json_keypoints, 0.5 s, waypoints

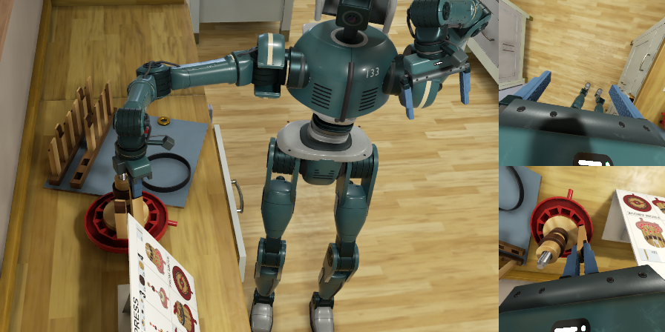R 452 -529 1159, 0 1 -100, 85 52 0, 9. L 459 126 1472, 18 30 -94, 20 -94 -26, 110. Base. Camera 1539 -312 2239, -74 4 -67, -1 100 7
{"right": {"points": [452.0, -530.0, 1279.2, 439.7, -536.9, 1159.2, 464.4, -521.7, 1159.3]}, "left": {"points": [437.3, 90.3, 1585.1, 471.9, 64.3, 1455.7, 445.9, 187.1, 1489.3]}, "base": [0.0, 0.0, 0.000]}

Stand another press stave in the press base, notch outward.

{"right": {"points": [451.0, -532.9, 1274.4, 443.1, -538.0, 1154.4, 460.2, -527.5, 1154.5]}, "left": {"points": [436.8, 89.9, 1585.2, 471.4, 63.8, 1455.7, 445.4, 186.7, 1489.4]}, "base": [0.1, 0.1, 0.000]}
